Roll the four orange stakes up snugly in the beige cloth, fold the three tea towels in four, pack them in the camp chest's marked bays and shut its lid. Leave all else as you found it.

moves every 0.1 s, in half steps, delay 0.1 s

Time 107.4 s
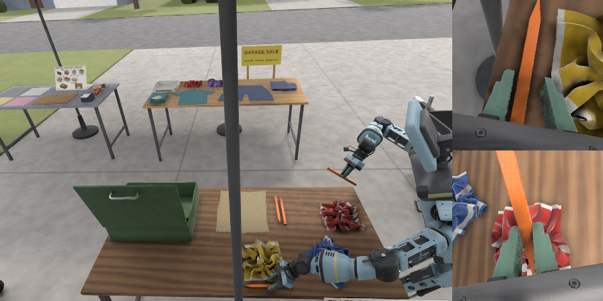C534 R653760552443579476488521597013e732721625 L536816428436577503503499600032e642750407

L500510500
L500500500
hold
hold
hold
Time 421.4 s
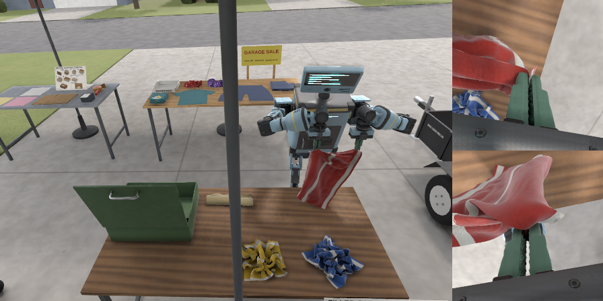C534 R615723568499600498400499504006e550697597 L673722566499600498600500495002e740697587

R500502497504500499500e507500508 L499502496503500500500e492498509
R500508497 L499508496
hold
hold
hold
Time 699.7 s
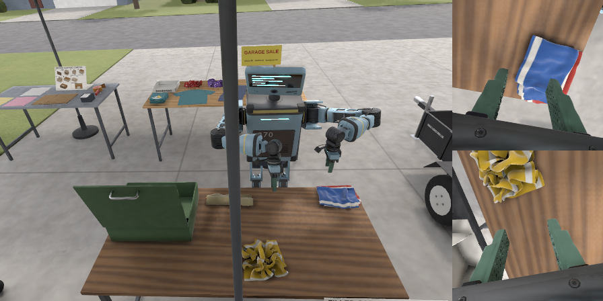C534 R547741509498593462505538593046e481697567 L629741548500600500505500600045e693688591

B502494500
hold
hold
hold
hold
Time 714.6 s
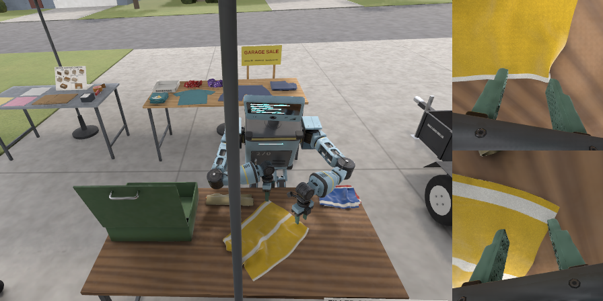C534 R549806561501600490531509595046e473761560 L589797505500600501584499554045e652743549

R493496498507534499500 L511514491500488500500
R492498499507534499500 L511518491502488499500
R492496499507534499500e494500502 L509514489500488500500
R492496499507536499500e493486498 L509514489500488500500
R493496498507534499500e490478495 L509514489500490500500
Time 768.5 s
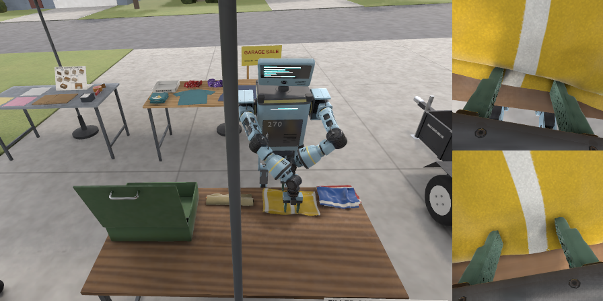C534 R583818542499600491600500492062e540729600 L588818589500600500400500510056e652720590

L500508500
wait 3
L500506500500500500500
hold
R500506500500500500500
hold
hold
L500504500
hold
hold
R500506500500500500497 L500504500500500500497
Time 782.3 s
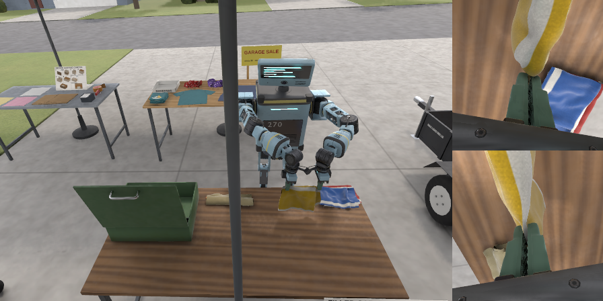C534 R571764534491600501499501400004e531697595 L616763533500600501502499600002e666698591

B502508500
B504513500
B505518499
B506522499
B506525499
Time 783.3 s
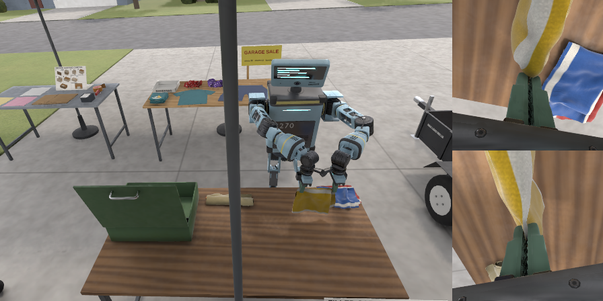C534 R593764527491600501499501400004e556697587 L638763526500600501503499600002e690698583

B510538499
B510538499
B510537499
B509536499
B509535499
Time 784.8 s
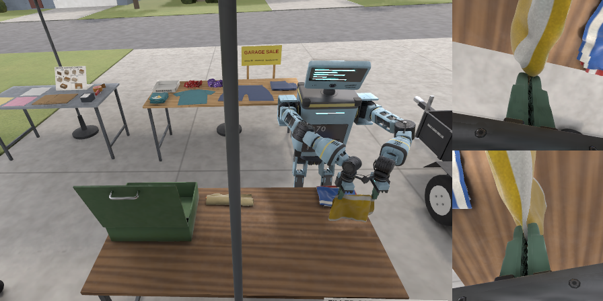C534 R636764513491600501498501400004e597697574 L682763512500600501503499600002e731698569

hold
hold
hold
hold
hold
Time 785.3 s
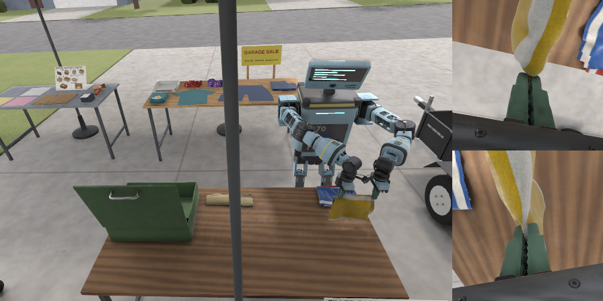C534 R636764513491600501498501400004e597697574 L682763512500600501503499600002e731698569

hold
hold
Re496508498
Re493518498
Re492526497
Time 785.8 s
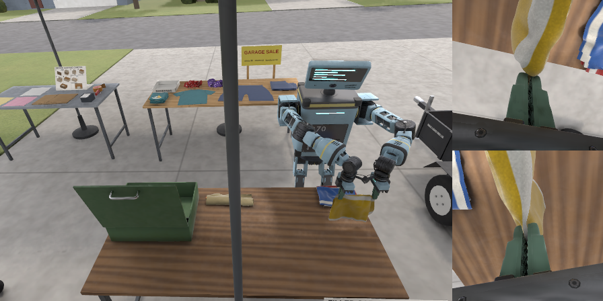C534 R636764513491600501498501400004e597699574 L682763512500600501503499600002e731698569

Re493526498
R500500500e494526500
Re496526498
Re497528500
Re498528501
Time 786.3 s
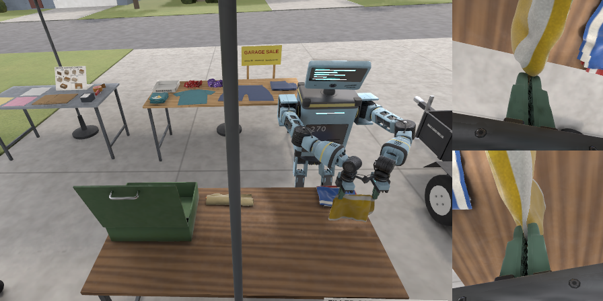C534 R636763513491600501498501400004e595704574 L682763512500600501503499600002e731698569

R502504499 L501504502
R504518502 L504518502
R508532503 L508534503
R513544502 L511544504
R513550502 L512552505
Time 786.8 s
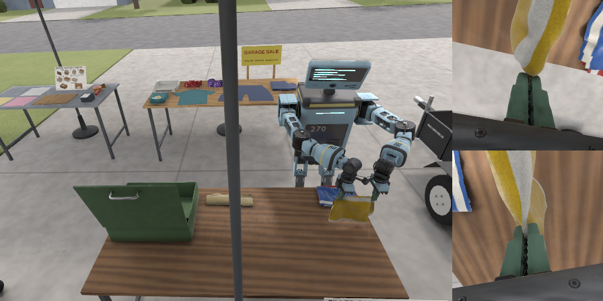C534 R637769514491600501498501400004e597711574 L683768512500600501503499600002e733701569

R511554504499500498500 L512554505
R512552508 L512552508
R512548514 L512546514
R510536523 L509538526
R504524539498500501500e460522500 L505524540497500500500
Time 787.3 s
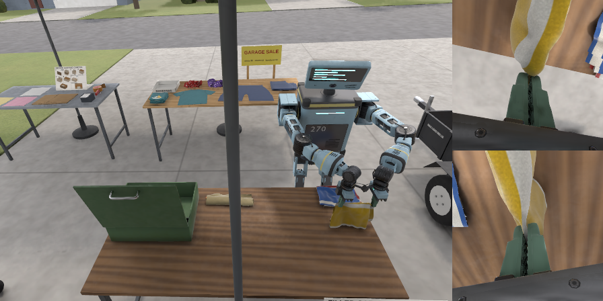C534 R640782516491600500498500400004e597718575 L686782515500600501503499600002e736707570

R502514551497500500500 L503514550
R500512555 L503512556
R502506554 L502508554498500501500
R503504556498500501500 L503504553497500500500
R503502556497500500500 L504500554497500500500
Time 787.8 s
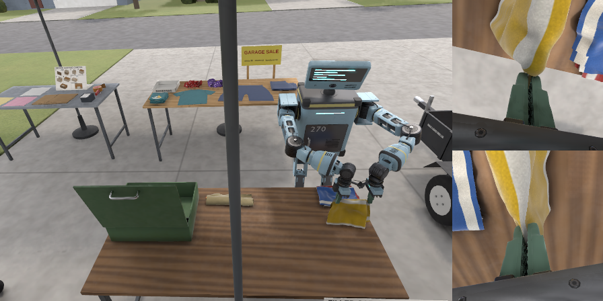C534 R641786529491600498498498400004e584721575 L687785529500600498503502600002e747706573

R501500557497500500500 L501500557497500500500e529486512
R500498555497500500500 L501500557496500501500e526486512
R500498555497500500500 L502498554
R502500554497500500500 L503500553497502500500
R503504556496500501500 L503502553496502501500
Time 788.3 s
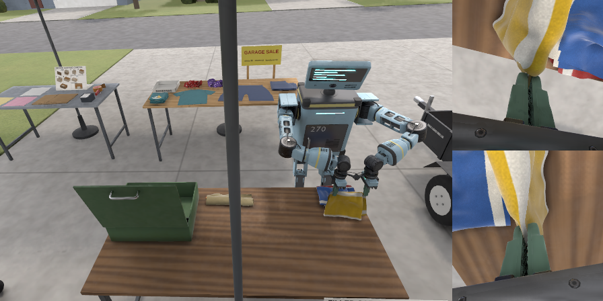C534 R642785545491599494499494400004e576722577 L688785544500600495503505600002e754703576

R503506556493500501500e484524509 L502506554493500501500
R504508554492500499500e488572523 L503508553492500499500
R503510553492500499500e497612539 L503510553492500499500
R500510550490502501500e503614547 L502510551491500502500
R499514548490502501500e508596549 L502516551490500501500
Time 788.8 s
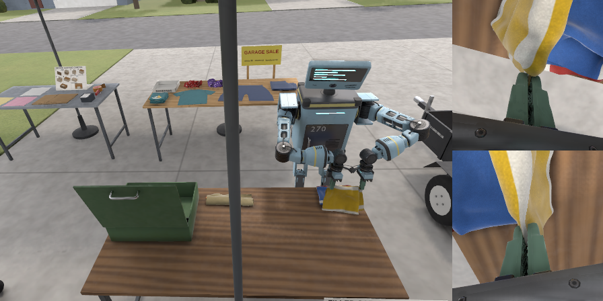C534 R643788559491599488499487401004e574742584 L688787558499599487503513599002e759704579

R501518547489500502500e509582548 L502520548490500501500
R501524544489500502500e509570545 L502526546490500501500
R502530543487502500500e506562544 L502532543489500499500
R503534540487500500500e504554544 L501534541487500500500
R503536540489500499500e504546544 L500534540487500500500
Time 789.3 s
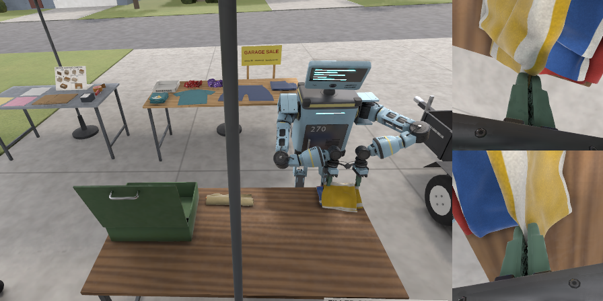C534 R643794572490597477498477403004e575761597 L689794571499597477503523597002e760710579

R503538537490500501500e501542544 L501538538490500501500
R502540533490500501500e501538541 L502540536492500499500
R503538529493500501500e499530535 L501538528493500501500
R501532523494500500500e498522528 L500530521
R500518513e497512518 L500518513496502501500
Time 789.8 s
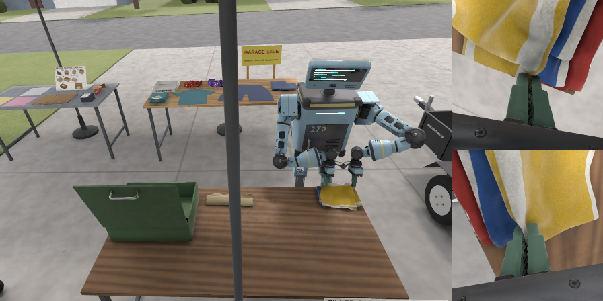C534 R644804581489594469499469405004e576770607 L689804580499595469502531595002e758720580

L501510507
hold
R500500500
hold
hold
R495508510 L495506507502498499500
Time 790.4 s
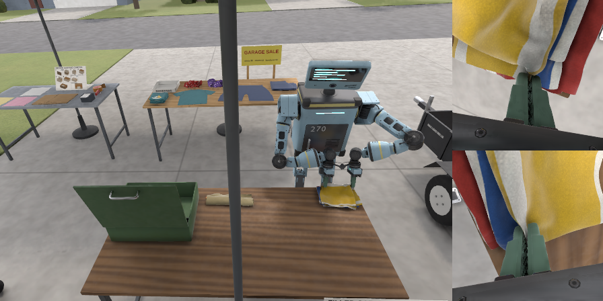C534 R644806582490594468499468405004e575770608 L689806581498595468503532595002e758721580

R490514519503500500500 L490512516
R487516522 L488516520503500500500
R490514519e491514521 L488514520503500500500
R495510512 L493508514
hold
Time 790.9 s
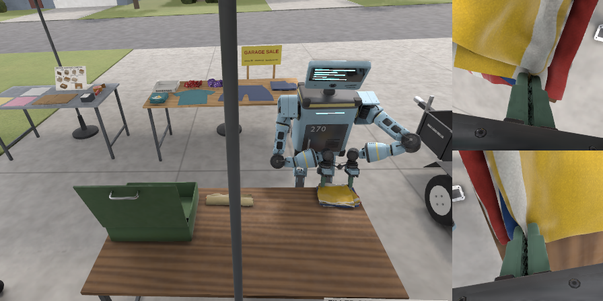C534 R641810587490595469499469405004e573773612 L687809585499595470502530595002e754726579

L500500500
hold
hold
hold
R500498503503498500527 L501500502503500500528
R500498506506496500500 L501500504
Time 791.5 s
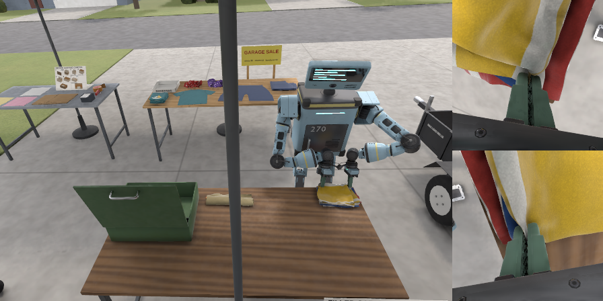C534 R641809587490595470500470405010e573773612 L687809586499596471502529596006e754726579

R501498510508492503500 L501498510506500500500
R500498516511488504500 L500498518510500499500
R501496526514484504500 L501496526513500500500e497490497
R499492533517480504500 L500492531514500498500
R501486528517478504500 L501486528513500500500
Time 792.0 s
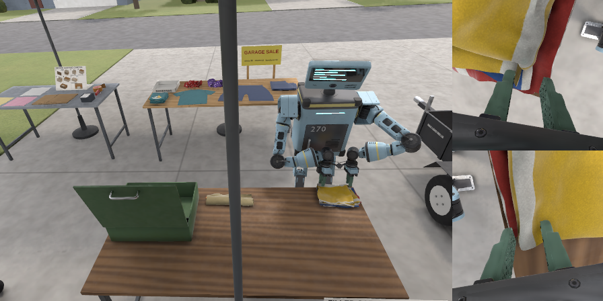C534 R641808592490597480512481403031e573772611 L687808591500598480502520598030e754724579

R500480521514476504500 L501480523513500500500
R500474513511474504500e501478470 L503474513510500499500
R501470507511472504500e498464454 L501470504510500499500
R497464497511470504500e494456450 L497464497508500501500
R494460490511470504500e490448448 L497460490507500499500
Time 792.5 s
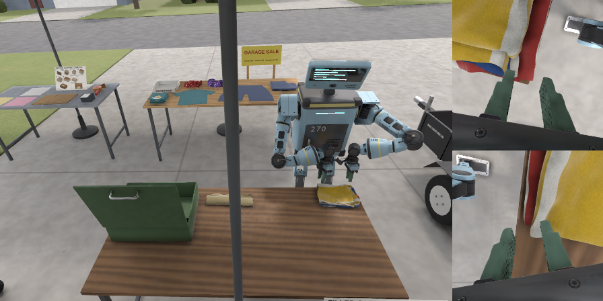C534 R641801595490599489537493407031e573765603 L687800594499599489503511599030e756719579

R486454478510470502500e482434442 L495454475507500499500
R480450467507470502500e474420438 L491448465
R477446461507470502500e471412441 L490446461504500499500
R479446460507470502500e471406451 L492446460504500499500
R480446462507470502500e472404458 L492444460
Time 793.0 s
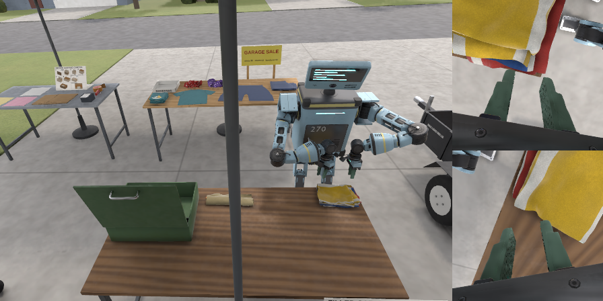C534 R637787587491599493562500421031e566744587 L685787586500600494503506600030e757707578

R479444460507470502500e473402465 L492444460503500500500
R477446461507470502500e474412475 L492446460506500500500
R479444460507472502500e477428485 L490444458504500499500
R479446460507470502500e478430490 L489446459504500499500
R479446460506470500500e479434494 L490446461504500499500
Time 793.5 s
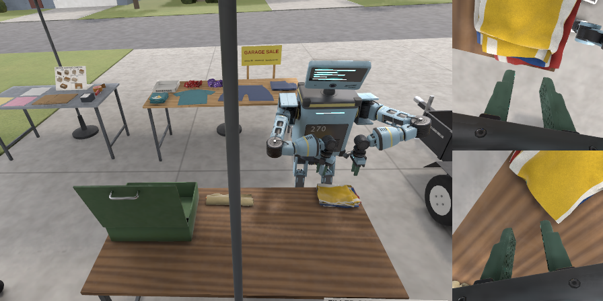C534 R631772576491600497581506442031e560721581 L683771575500600498503502600030e757697578

R479446460506470500500e482448497 L492444460503500500500
R480446462507472502500 L492446460503500500500
R481456469507476502500 L494458468
R488468476503482500500 L495468478503498500500
R494486490 L498484489
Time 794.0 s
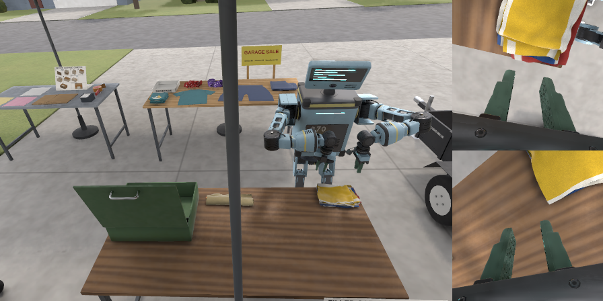C534 R626759567491600501593509463031e556711581 L681759566500600501503499600030e755691578

hold
R500500500
hold
B499500500
B494501500
B483503500
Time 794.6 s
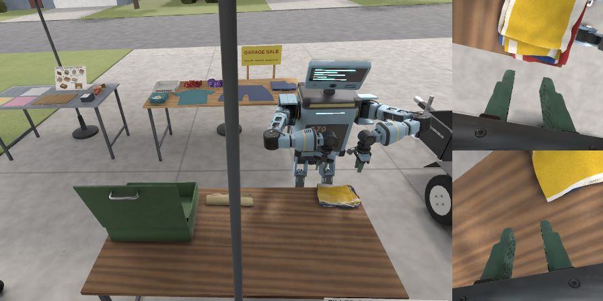C534 R626758567491600500593509464031e556711581 L681758565500600501502499600030e755691578

B471506500
R502496509 B459508501
B450510501
B443511501
B439512501
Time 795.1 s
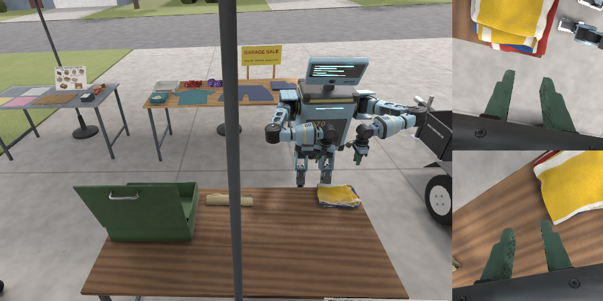C534 R631758587491600500593509464031e560711598 L686758585500600501502499600030e759691595

B438513501
B439513501
B441512501
B447510501
B455508501
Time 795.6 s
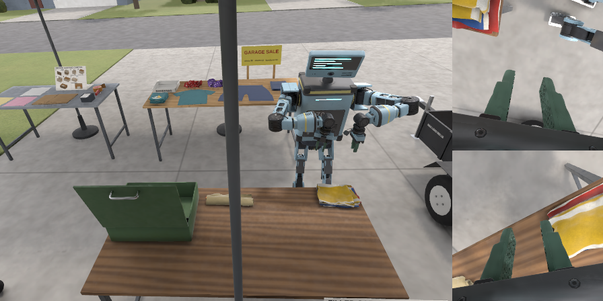C534 R641758623491600500593509464031e571711636 L696758621500600501502499600030e770691634

B465507500
B475505500
B488503500
hold
hold
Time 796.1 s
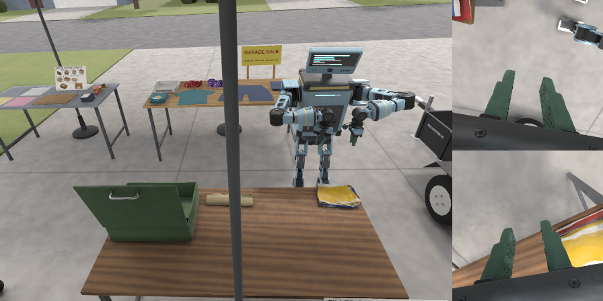C534 R644758634491600500593508464031e574711647 L699758633500600500502500600030e773691646

hold
hold
hold
hold
hold
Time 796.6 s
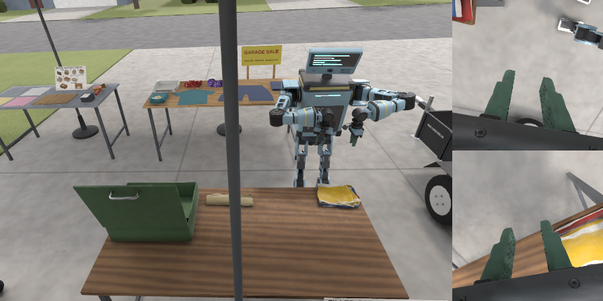C534 R643758633491600500593509464031e573711647 L698758632500600501502499600030e773691645

hold
R490502498500494500500 L507502496
R479502497502486499500 L516502494
R468504493500476497500 L523504490
R460506490500470497500 L528508487
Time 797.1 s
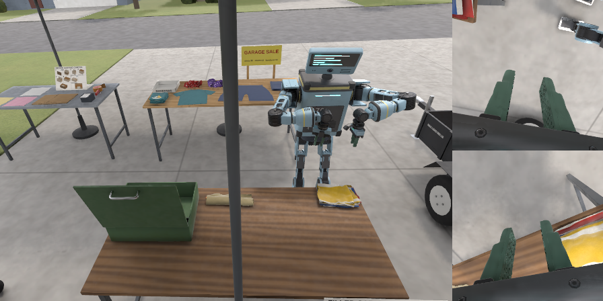C534 R639759632492600500596508474031e569711649 L701759631500600501502499600030e775691647

R454508489502468496500 L532508485
R452508491502468496500 L534508484
R452508491500468497500 L532508485
R454508489500468497500 L532508485
R454508489503470497500 L532508485
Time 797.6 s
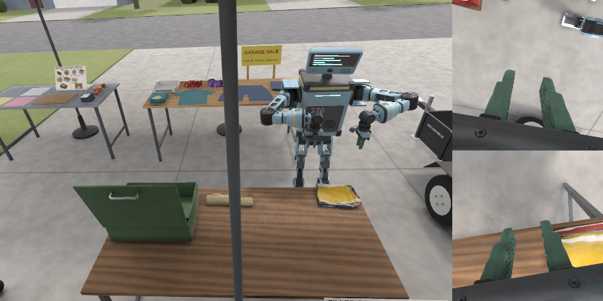C534 R626761630495600499600505504031e557712657 L710761627500600501502499600030e781694651

R454506489503470497500 L532508485
R455506491500468497500 L532508485
R455508491500468497500 L532506485
R454508489500468497500 L532506485
R454506489500470497500 L532508485
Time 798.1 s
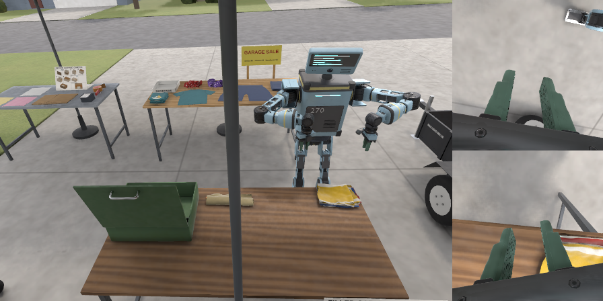C534 R614763627498600499594502533031e548713665 L719763623500600501502499600030e787696655

R464506492500474497500 L526506488
R475504495502482499500 L519504492
R487502498502490499500
R496500498
hold
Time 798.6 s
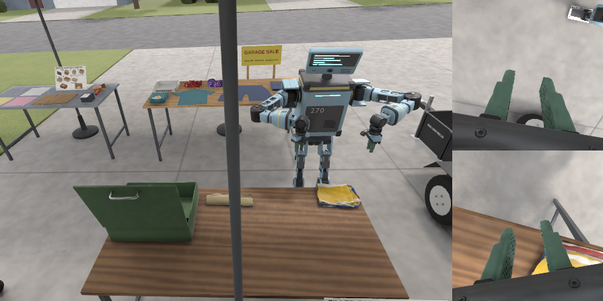C534 R608764626500600500589500546031e544713669 L723764621500600501502499600030e789696657

hold
L500500500
R503500500
R510502502500500497500
R518506506502498493500e500496500
R525508508504498486500e500498500
R535508510504496483500e500502500
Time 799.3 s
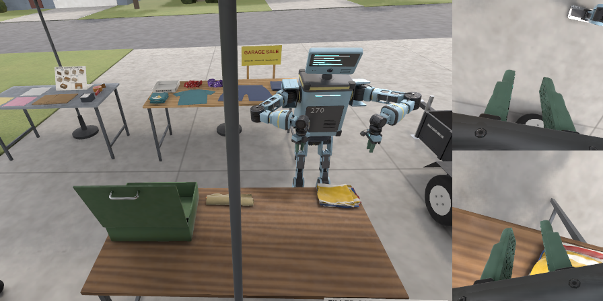C534 R611765627504600501588496547031e545712668 L723764621500600501502499600030e789696657

R543512513506496479500e502508499
R551508517508496475500e502508499
R558508519509498471500e502510499 Le499494498
R567504519508498467500e503510500
R572500523508500464500e501512502
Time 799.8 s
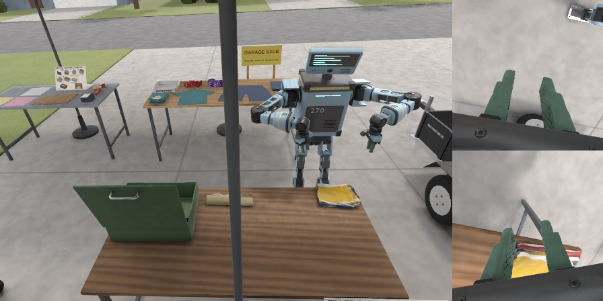C534 R622767630524597507584476548031e545714668 L723764621500600501502499600030e789696656

R575496523510502460500e501514502
R579492522510504457500e503516500
R581482518511506454500e503514500
R580474513512510453500e503516500
R576470509514514451500e503518500
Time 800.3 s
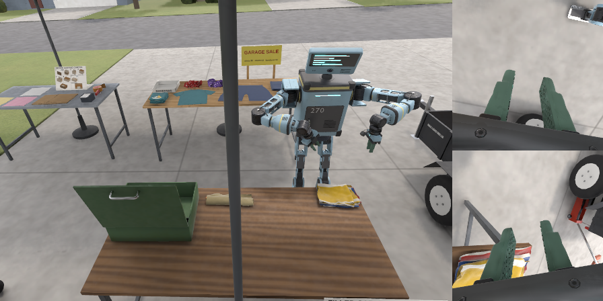C534 R645764636562578514567439542031e546719668 L723764621500600501502499600030e789696656

R574464503514518451500e504518502
R567460492513524454500e504518502
R559460483515528456500e504520502
R550464473518532456500e504522502
R538466462517536459500e503520503
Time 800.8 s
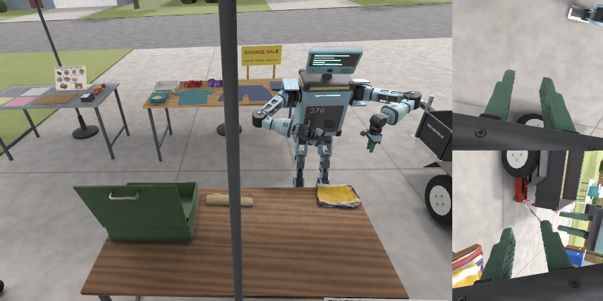C534 R664755634590543505541411521031e548724668 L723764621500600501502499600030e789696656

R528472452517542462500e504520505
R517482446518544469500e504522505
R503492439519546473500e505522503
R492504436520550477500
R482514433520552483500
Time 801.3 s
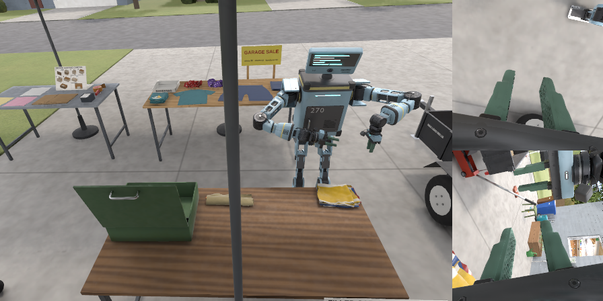C534 R668750619594516471514401493031e549729668 L723764621500600501502499600030e789696656

R475522434520552486500e508522503
R467536436520550493500e508526503
R458546441520550499500e507522502
R453556451521548503500e508518501
R450560464522544507500e508516501
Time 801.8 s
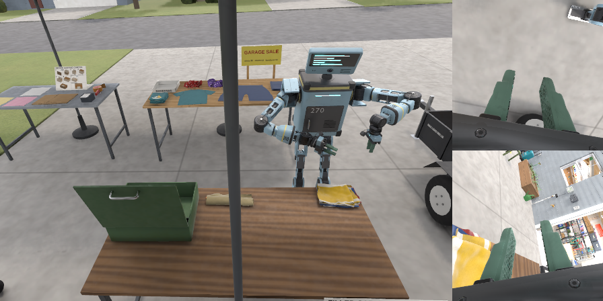C534 R660759603573518434498404472031e551734669 L723764621500600501502499600030e789696656

R448566473525542510500e508516501
R447572485525540513500e508516501 L500502500
R448568495524536516500e508514501
R449566502523530517500e507514502
R452562509523526517500e507514502
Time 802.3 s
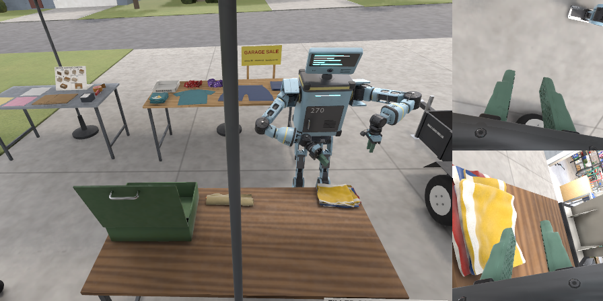C534 R645777598542541419495412453031e553738669 L723764621500600501502499600030e789696656

R456556514521524516500
R462550517519522516500
R466546519517518514500
R470536518516514513500
R476528515513510512500
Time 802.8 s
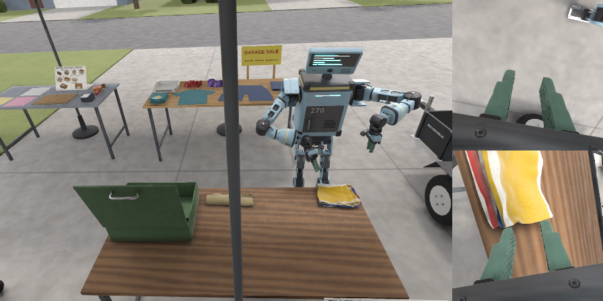C534 R635790602520559422496420440031e554741670 L723764621500600501502499600030e789696656

R482520513511508509500
R487514509507506505500
R494508505503504503500
R497504503
hold
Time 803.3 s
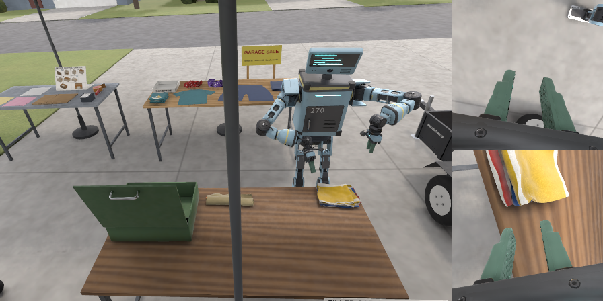C534 R631795605510566426497425433031e555741669 L723764621500600501502499600030e789696656

hold
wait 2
L494502502501500502500
L485504505502498506500
L475506508505498512500
L466508513506496516500e499506498
